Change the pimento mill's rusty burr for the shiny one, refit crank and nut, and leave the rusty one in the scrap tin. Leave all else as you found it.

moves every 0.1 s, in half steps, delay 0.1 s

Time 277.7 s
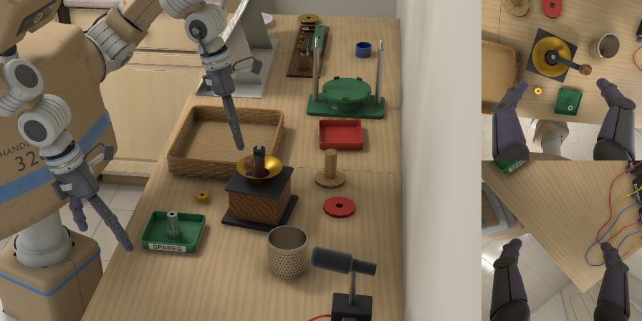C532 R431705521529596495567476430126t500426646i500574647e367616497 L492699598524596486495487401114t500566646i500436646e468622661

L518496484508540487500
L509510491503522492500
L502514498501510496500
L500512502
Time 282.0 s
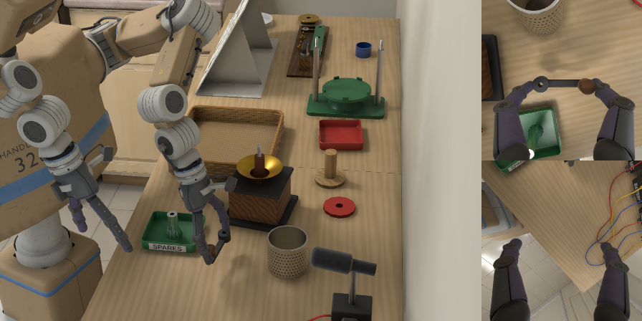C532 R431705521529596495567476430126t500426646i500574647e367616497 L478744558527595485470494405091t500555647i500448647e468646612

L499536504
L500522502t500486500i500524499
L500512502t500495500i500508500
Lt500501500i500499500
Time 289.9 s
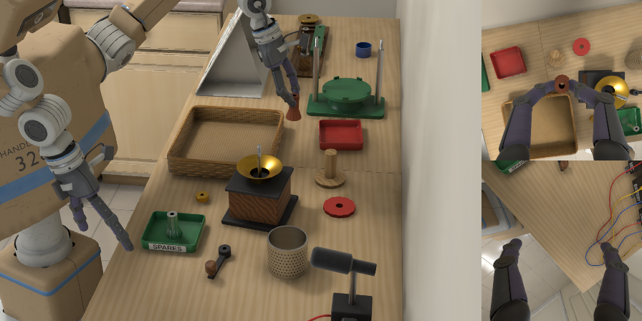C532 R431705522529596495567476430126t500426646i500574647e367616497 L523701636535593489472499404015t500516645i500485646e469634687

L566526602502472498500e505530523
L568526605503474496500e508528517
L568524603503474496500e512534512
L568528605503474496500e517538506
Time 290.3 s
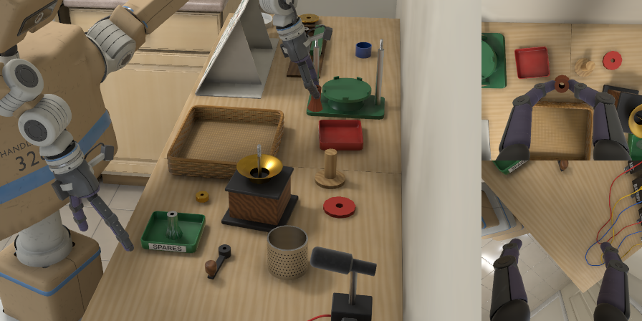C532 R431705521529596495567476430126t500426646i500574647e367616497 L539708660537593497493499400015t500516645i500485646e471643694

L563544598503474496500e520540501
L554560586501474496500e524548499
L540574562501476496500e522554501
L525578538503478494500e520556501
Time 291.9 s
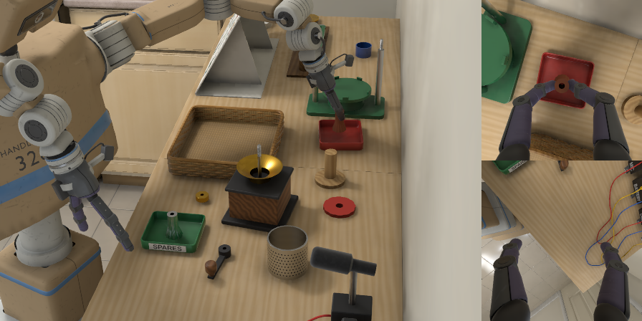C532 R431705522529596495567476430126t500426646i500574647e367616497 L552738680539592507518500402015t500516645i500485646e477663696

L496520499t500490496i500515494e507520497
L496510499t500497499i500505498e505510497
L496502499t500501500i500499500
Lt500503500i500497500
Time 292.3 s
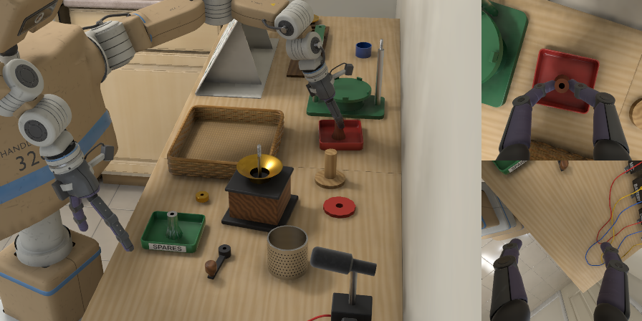C532 R431705521529596495567476430126t500426646i500574647e367616497 L552742680539592507518500402017t500517645i500484646e477665697

Lt500505500i500495500
L498498500t500507500i500493500
Lt500505500
L496494499t500506501i500493501
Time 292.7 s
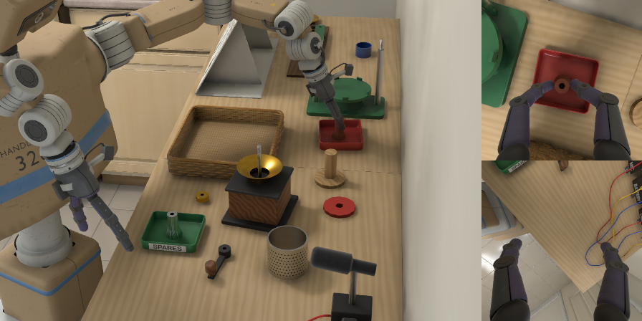C532 R431705522529596495567476430126t500426646i500574647e367616497 L553742680539592507518500402030t500524646i500478646e477665696

L496480499t500506501i500494501
L496464499
L494444497500504500500i500497500
L491426493502508502500
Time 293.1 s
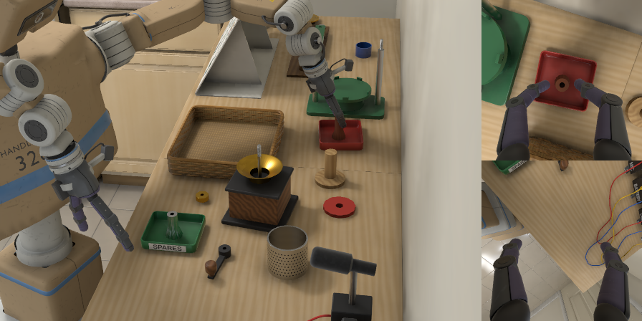C532 R431705522529596495567476430126t500426646i500574647e367616497 L552738680539592506517499402040t500529646i500472647e477665697

L480416481503514505500
L467414465503522507500
L443434445503526507500
L426458427503528507500e487472506
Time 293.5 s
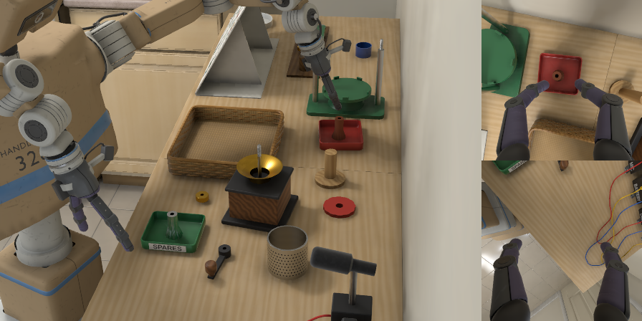C532 R431705521529596495567476430126t500426646i500574647e367616497 L546721674537593502503501400042t500530646i500471647e475658697

L413480417503530507500e485472508
L409494414503530508500e490476503
L406502410501532508500e497480493
L408502410501532508500e502480488
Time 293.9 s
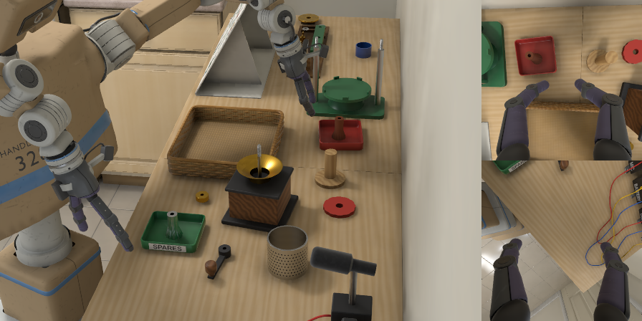C532 R431705521529596495567476430126t500426646i500574647e367616497 L529719657533594497482503402042t500530646i500471647e472653698

L408502410501532508500e505476482
L406502410499532506500e505472477
L406502410499532506500e507462467
L404502408499532506500e510460457
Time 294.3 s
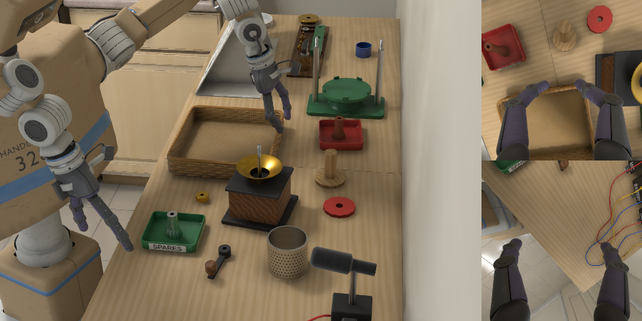C532 R431705521529596495567476430126t500426646i500574647e367616497 L511720639529595491461504408042t500530646i500471647e473647694

L406502410499532506500e513462449
L407504412499532506500e514466443
L406502410497532504500e514466433
L404504410497532504500e513466423
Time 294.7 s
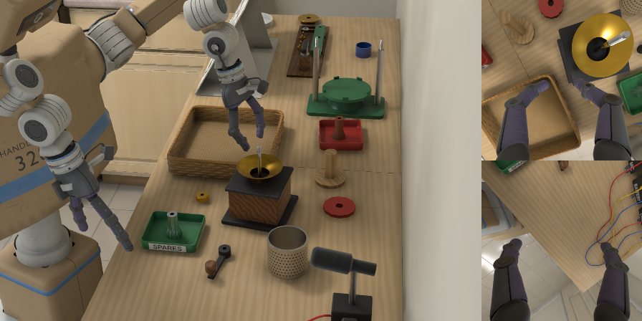C532 R431705521529596495567476430126t500426646i500574647e367616497 L493721621525596486442503418042t500530646i500471647e475639682

L404502408497534504500e514474415
L408502410497532504500e513478409
L406504410495532503500e506478402
L405504412496532501500
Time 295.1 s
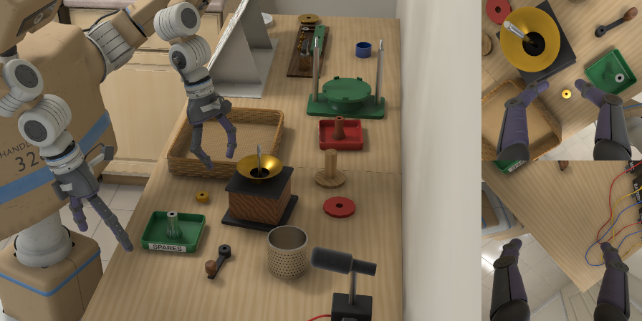C532 R431705521529596495567476430126t500426646i500574647e367616497 L477721605521596480427502431042t500530646i500471647e477635668

L407504416496532501500
L413502419496530501500
L430510436496524501500
L448518452498518500500
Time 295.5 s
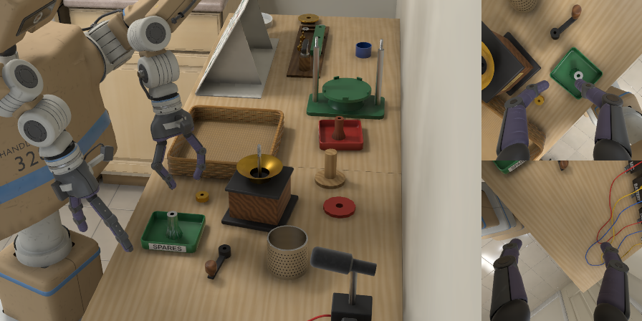C532 R431705521529596495567476430126t500426646i500574647e367616497 L458723587516595474414501450042t500530646i500471647e474630643

L469522473498512500500
L485520490
L494518499498504502500
L498512502e504508499
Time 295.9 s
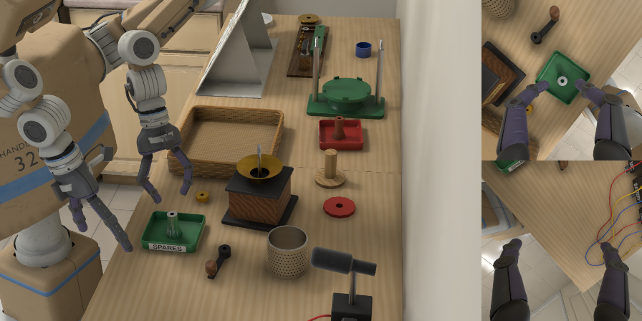C532 R431705521529596495567476430126t500426646i500574647e367616497 L454727583515595473411501454042t500530646i500471647e474632637

L500506502
L500502502
hold
hold
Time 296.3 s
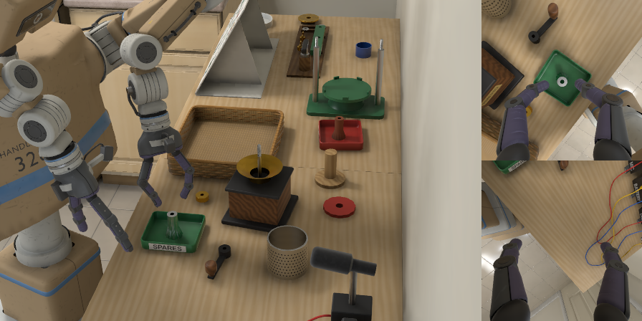C532 R431705521529596495567476430126t500426646i500574647e367616497 L454729583514595472411500455042t500530646i500471647e474633636

L498498502
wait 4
L499498504
hold
hold
hold
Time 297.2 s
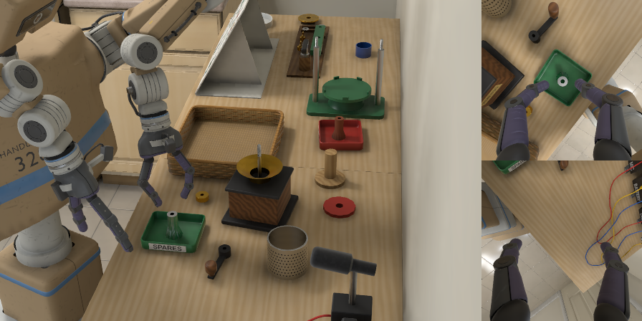C532 R431705521529596495567476430126t500426646i500574647e367616497 L454729583514595472411500455042t500530646i500471647e475633636

L496514501
L495532503
L495546503
L498546502500498498500t500493500i500506500
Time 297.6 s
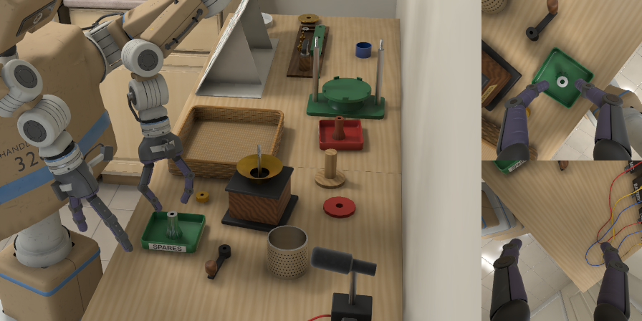C532 R431705521529596495567476430126t500426646i500574647e367616497 L454735583514595472411500455042t500530646i500471647e476637633

L498540502t500487500i500512500
L498530502t500487500i500512500
L498516502t500497499i500503499
Lt500494497i500509497
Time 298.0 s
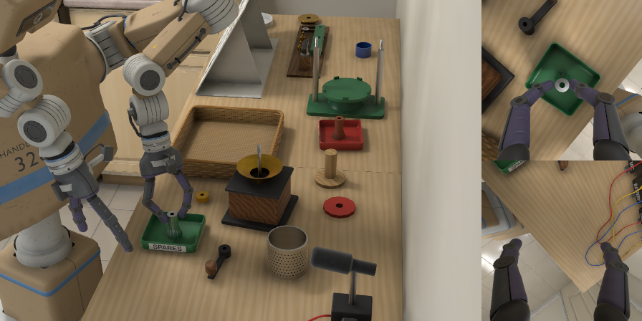C532 R431705521529596495567476430126t500426646i500574647e367616497 L454741583515595473411501454020t500518647i500481647e477642629

Lt500490496i500514495
Lt500486495i500519493
hold
hold
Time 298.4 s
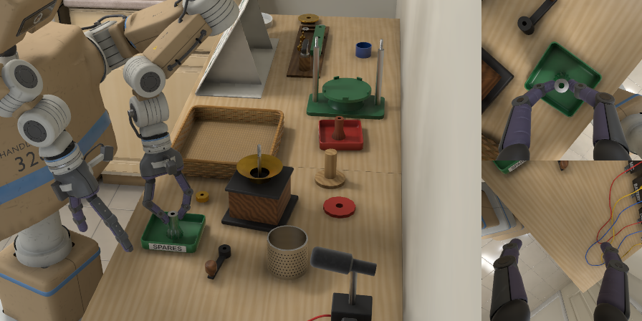C532 R431705521529596495567476430126t500426646i500574647e367616497 L454742583515595473411501454016t500516645i500484645e477643628

L498482502i500517493
L498464502t500488495i500518493
L498444502500498500500
L501428504500494500500t500487495
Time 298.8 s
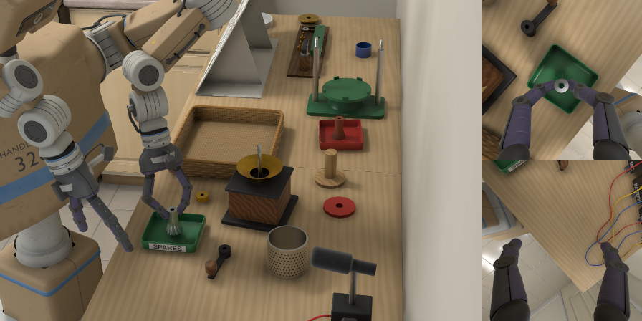C532 R431705521529596495567476430126t500426646i500574647e367616497 L454737583515595473411501454015t500516645i500484645e477640630

L511408508500488500500i500519492e476438557
L527394512500480500500e473436575
L546390521502476502500e477448588
L565398529502474502500
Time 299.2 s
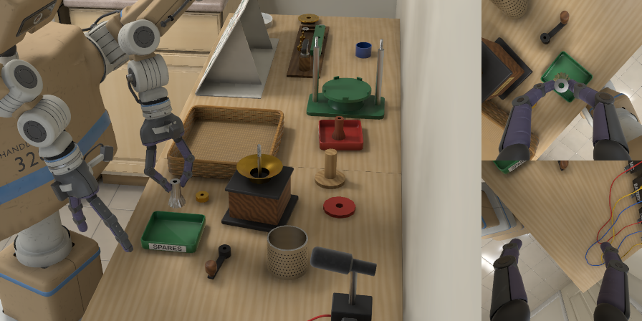C532 R431705521529596495567476430126t500426646i500574647e367616497 L458719585517595474416500445015t500516645i500484646e472629641

L578412535500474500500
L589420539500474498500
L593424541500474498500
L591428541502474498500
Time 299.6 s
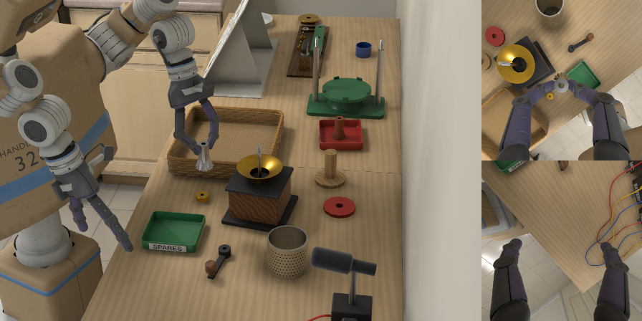C532 R431705521529596495567476430126t500426646i500574647e367616497 L477700593521595478429500430015t500516645i500484646e470624662

L589430541500474498500e476482529
L584436536500476498500e471476518
L572452532501480496500e481484507
L559476527501484496500e496496499
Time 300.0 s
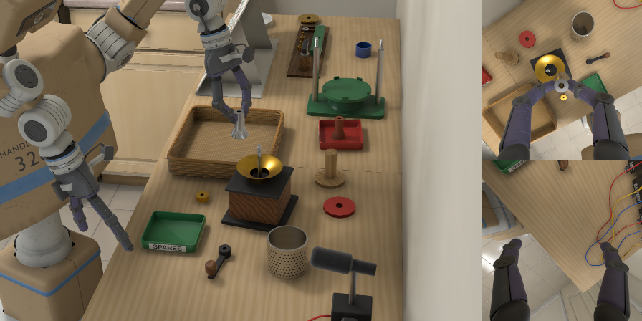C532 R431705521529596495567476430126t500426646i500574647e367616497 L492688600524595481440499420015t500516645i500484646e466621667

L540508518501488496500
L523530509500490498500
L507536505
L500528502
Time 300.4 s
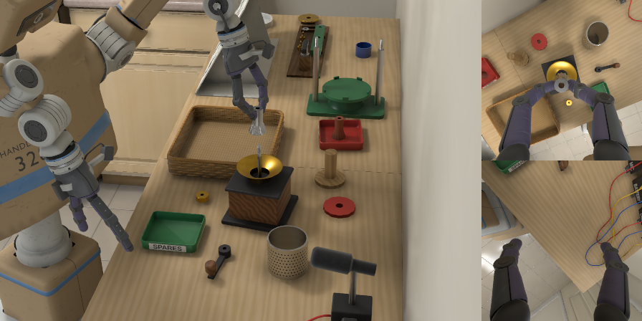C532 R431705521529596495567476430126t500426646i500574647e367616497 L500691603526595484447500415015t500516645i500484646e467622667

L496518499
L496510499
L498504500
hold
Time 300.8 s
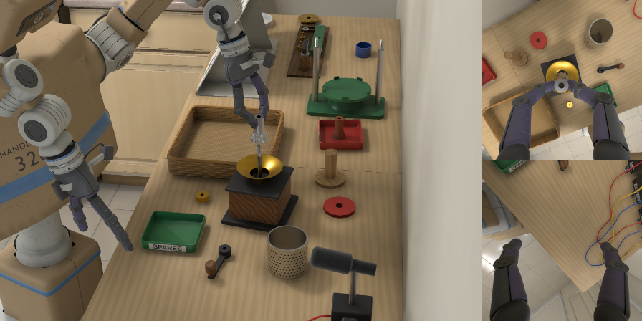C532 R431705521529596495567476430126t500426646i500574647e367616497 L501696603527595484447500415015t500516645i500484646e469624667

L496498499
hold
hold
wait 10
L496504501
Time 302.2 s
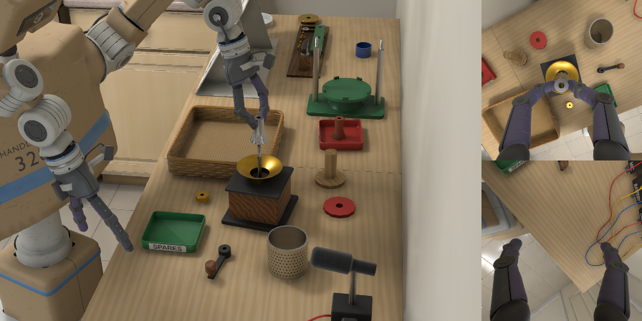C532 R431705521529596495567476430126t500426646i500574647e367616497 L500696603527595484447500415015t500516645i500484646e469624667

L496510501
L498512502
L498508500
L498508500
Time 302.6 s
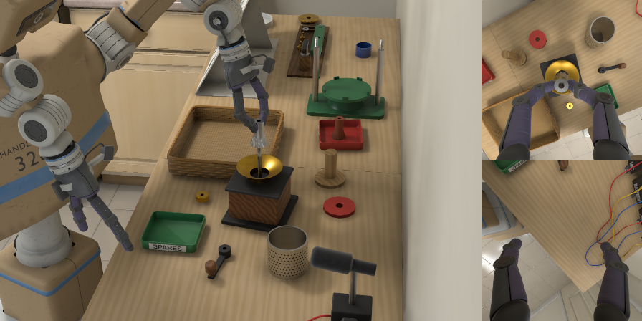C532 R431705521529596495567476430126t500426646i500574647e367616497 L500698603527595484447500415015t500516645i500484646e470625667

L496508501
L496504501
hold
hold
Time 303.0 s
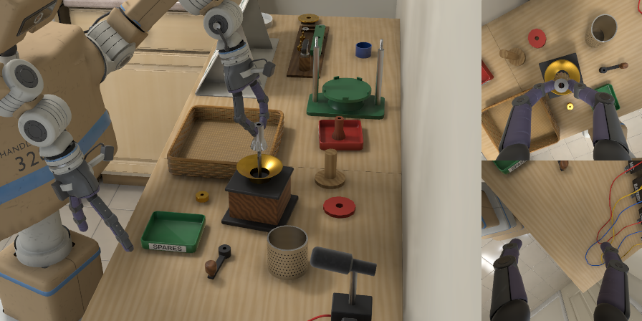C532 R431705521529596495567476430126t500426646i500574647e367616497 L500700603527595484447500415015t500516645i500484646e471626667

L498510500
L498524500
L496538501
L496542499
L496548501
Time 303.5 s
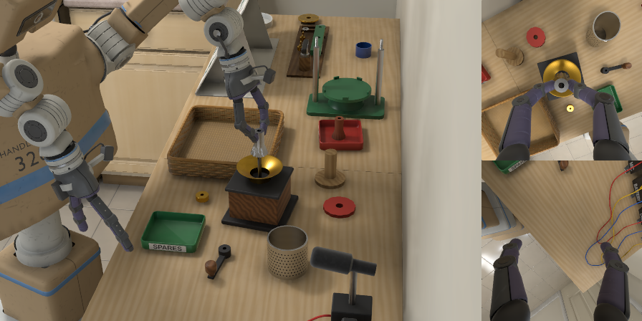C532 R431705521529596495567476430126t500426646i500574647e367616497 L500706603527595484447500415015t500516645i500484646e474630667

L498548500e515518492
L496542499
L496532501
L496524501
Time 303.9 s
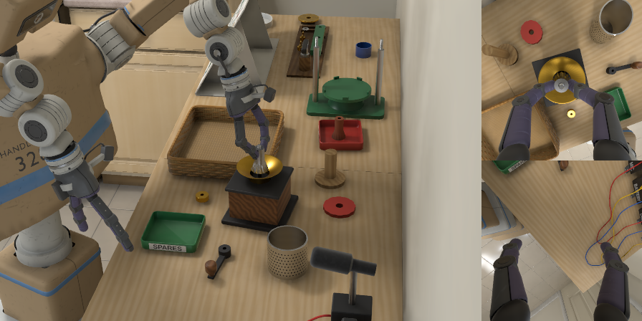C532 R431705521529596495567476430126t500426646i500574647e367616497 L500716603527595484447500415015t500516645i500484646e477633666

L498518502t500490496i500514494
L498510500t500497499i500505499
Lt500501500i500499500
L496500499t500503500i500497500
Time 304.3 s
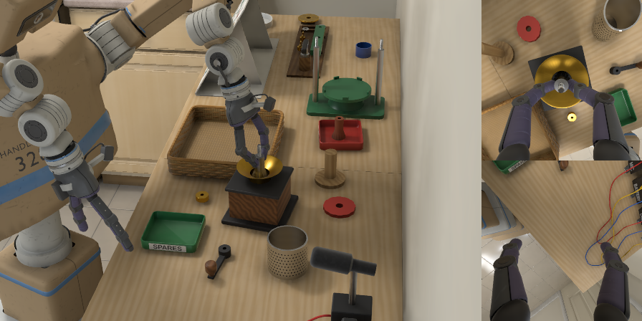C532 R431705521529596495567476430126t500426646i500574647e367616497 L500720603527595484447500415016t500516645i500483646e478634665

Lt500505500i500495500
Lt500507500i500494500
hold
L498494502t500507501i500494501
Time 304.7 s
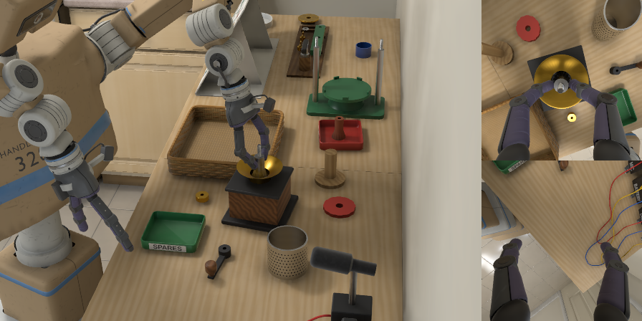C532 R431705521529596495567476430126t500426646i500574647e367616497 L500720603527595484447500415026t500521645i500479646e478635665

L498482502t500516501i500484501
L498466500t500527500i500473500
L496446499t500535500i500464500
L496434499i500470499
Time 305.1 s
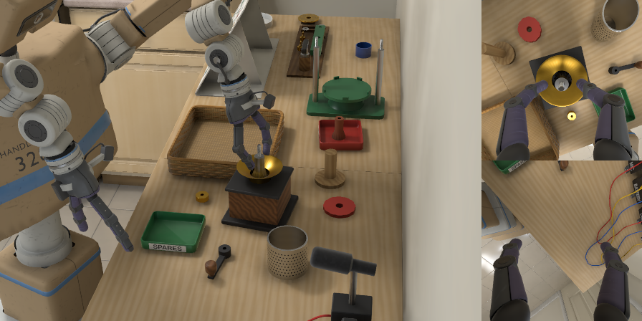C532 R431705521529596495567476430126t500426646i500574647e367616497 L500716603527595484447500415067t500543647i500459647e476632666

L495424495500498500500t500517499
L490430486500494500500
L482454469498494500500
L473488452498494502500t500501500i500499500
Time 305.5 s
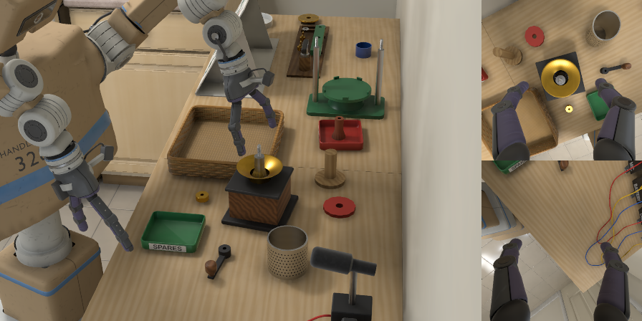C532 R431705521529596495567476430126t500426646i500574647e367616497 L499702601527595484449500414113t500565646i500435646e472626665

L463520432498492502500e502494430
L457542417498488502500e505502410
L452554410496488501500e504512398
L450558408496488501500
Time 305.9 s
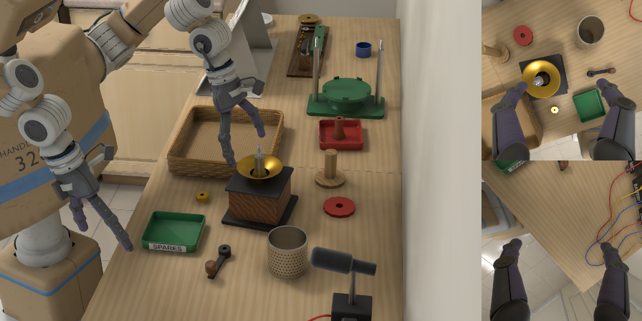C532 R431705521529596495567476430126t500426646i500574647e367616497 L492707587527595484455498411115t500566646i500435646e472626647

L448558408496488501500
L448560408494488501500
L453562417494488501500
L460568426494488501500
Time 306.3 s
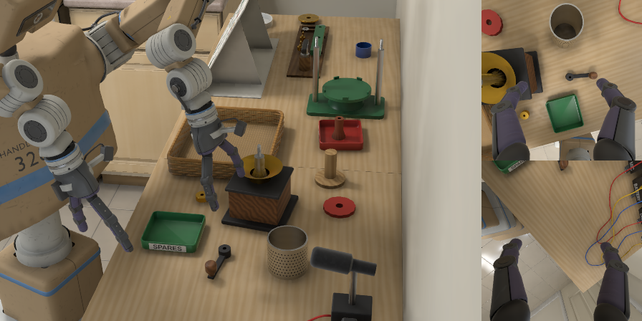C532 R431705521529596495567476430126t500426646i500574647e367616497 L482720568527595484463495407115t500566646i500435646e470633626

L473564450496490501500
L484556473
L493542491498496500500
L498528500
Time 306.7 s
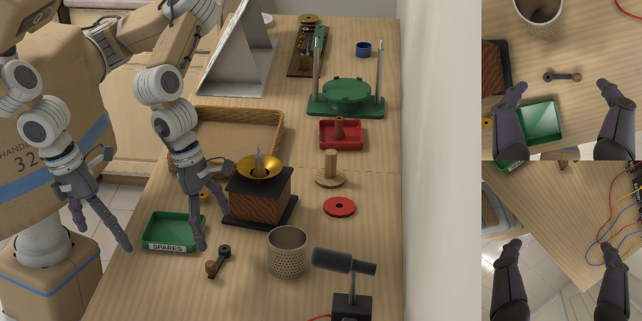C532 R431705521529596495567476430126t500426646i500574647e367616497 L477733558527595484469494405115t500566646i500435646e469642615

L500518502
L500510502498500500500
L497506504
L499502504
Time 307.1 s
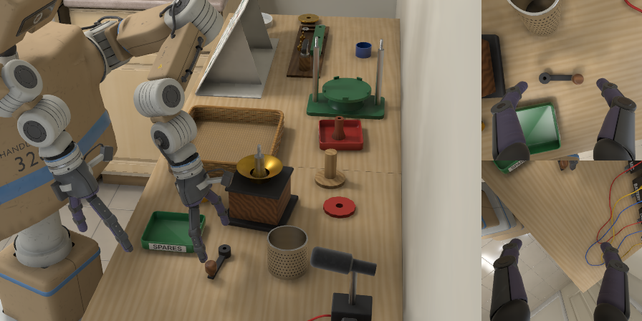C532 R431705521529596495567476430126t500426646i500574647e367616497 L477737558528595484470493405115t500566646i500435646e469644614

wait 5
L499498504
hold
hold
hold
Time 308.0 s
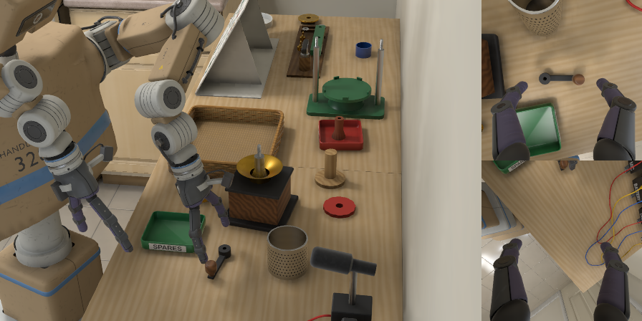C532 R431705521529596495567476430126t500426646i500574647e367616497 L477738558528595484470493405115t500566646i500435646e470644615

L502512502500502500500
L504528501500504500500
L504542501500506500500
L502544500500508500500t500493500i500507500
L500540502t500487500i500513500
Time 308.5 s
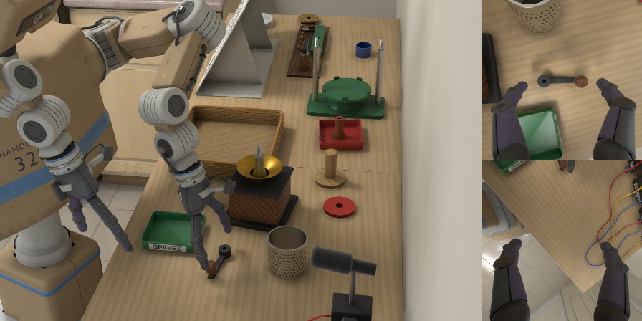C532 R431705521529596495567476430126t500426646i500574647e367616497 L478744558527595483467493406115t500566646i500435646e471649613

L498528502
L498514502t500492500i500505500
Lt500506500i500502500
L499500504t500500501i500513501
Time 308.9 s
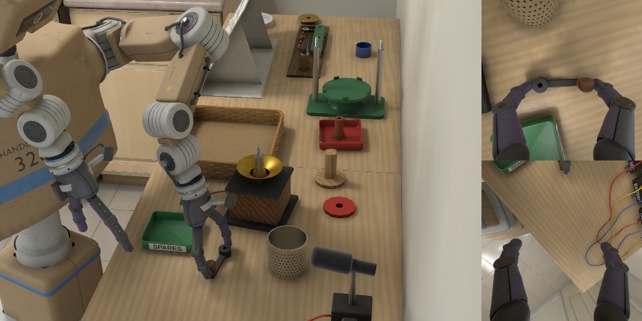C532 R431705521529596495567476430126t500426646i500574647e367616497 L478749558527595483465493407095t500555646i500444646e472652612

Lt500491502i500524500
Lt500483502i500529499
Lt500482501
L500494502t500477500i500530497
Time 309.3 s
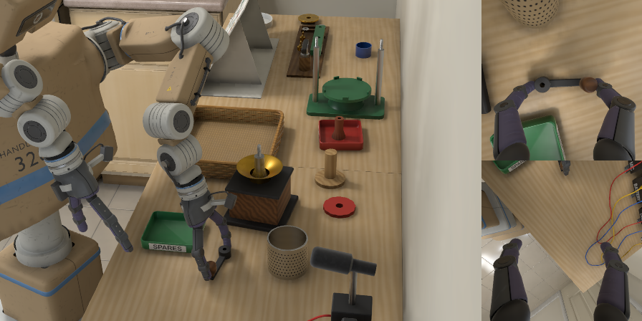C532 R431705521529596495567476430126t500426646i500574647e367616497 L478749558527595483465493407092t500558647i500450647e472652612

L500482502t500477499
L500464502
L498440502t500480499e490458513
L499420504
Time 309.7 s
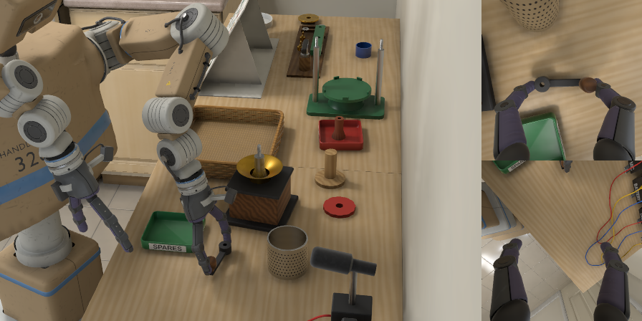C532 R431705521529596495567476430126t500426646i500574647e367616497 L478745558527595483465493407090t500556646i500450647e472650613

L506400513498500502500
L514386530498498502500
L525390554498496502500
L536398574
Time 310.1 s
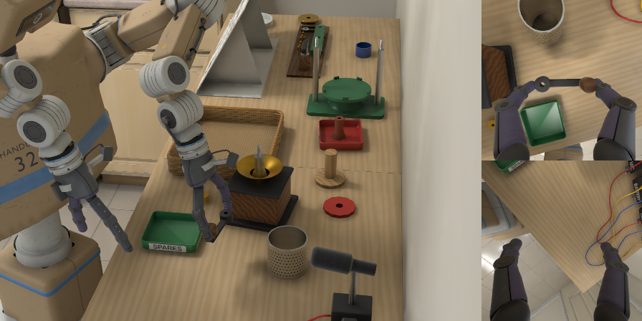C532 R431705521529596495567476430126t500426646i500574647e367616497 L480725561526595482466491406090t500557646i500450647e470638621

L542404587498496502500
L544410589498496502500
L544412589498496502500e493466604
L542416587498496502500e487472595
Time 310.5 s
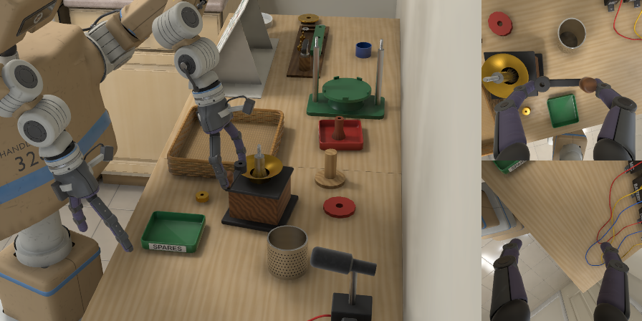C532 R431705521529596495567476430126t500426646i500574647e367616497 L490704580526594480468489406090t500557646i500450647e471626647

L537428578
L531448565500498500500
L524488548500498500500
L514522530
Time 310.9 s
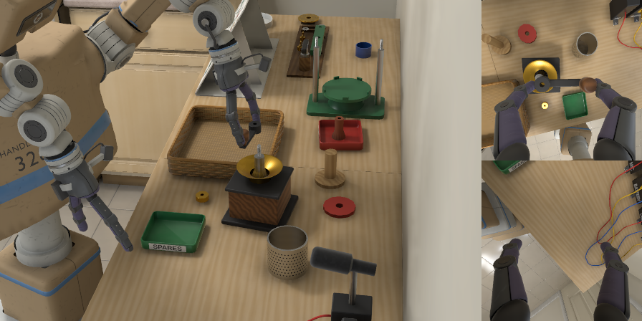C532 R431705521529596495567476430126t500426646i500574647e367616497 L496694593526594479470487406090t500556646i500450647e470623660

L506534515500498500500
L501530506
L498520502
L496514501
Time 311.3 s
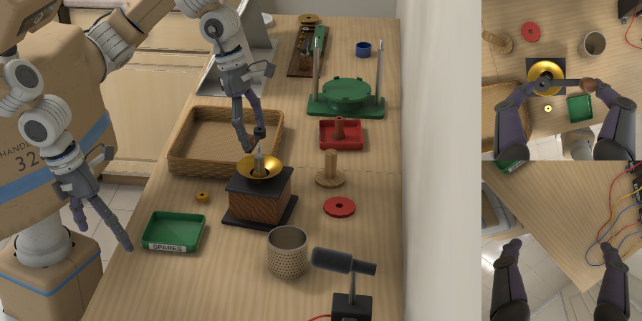C532 R431705521529596495567476430126t500426646i500574647e367616497 L498700596526594479471487405090t500557646i500450647e472627663

L496506499
L496502499
hold
hold
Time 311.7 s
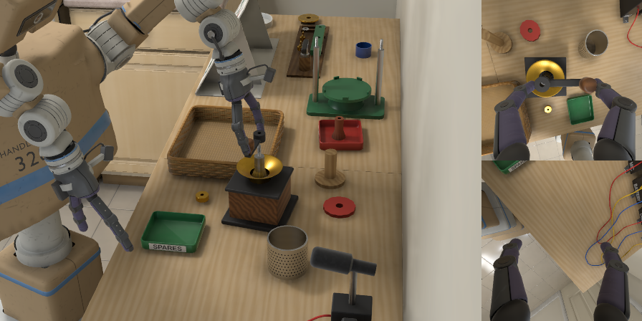C532 R431705521529596495567476430126t500426646i500574647e367616497 L498702596526594479471487405090t500556646i500450647e473628663

hold
hold
hold
L496498499
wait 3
L498496500
hold
hold
